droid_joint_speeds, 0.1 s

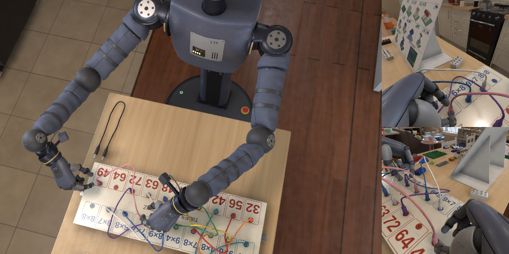R joints 64 29 -22 55 79 -88 -8, 671 -239 85, -24 51 -83, 89 46 2, 9, tips 15 30 124, 15 64 125, 6 43 74, -10 40 66, -22 39 59. L joints 71 10 -42 59 63 -65 29, 717 -15 103, -11 -55 -82, -97 24 -3, 9, tips 15 -30 124, 15 -64 126, 7 -44 74, -10 -40 66, -21 -39 59. Torso joints 646. Base. Camera 842 189 1291, -35 -13 -93, -31 95 -1

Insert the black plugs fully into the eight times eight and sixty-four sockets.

[0.02, 0.25, 0.08, 0.37, 0.10, -0.16, -0.71, 0.91, 0.000, 0.000, 0.000, 0.000, 0.000, 0.000, 0.000, 0.000, 0.000, 0.000, 0.000, 0.000, 0.000, 0.000, 0.000, 0.03, 0.15, -0.27, 0.96, -0.19, -0.20, -0.10, 0.91, 0.000, 0.000, 0.000, 0.000, 0.000, 0.000, 0.000, 0.000, 0.000, 0.000, 0.000, 0.000, 0.000, 0.000, 0.000, 0.001, 0.000, 0.000, 0.00]
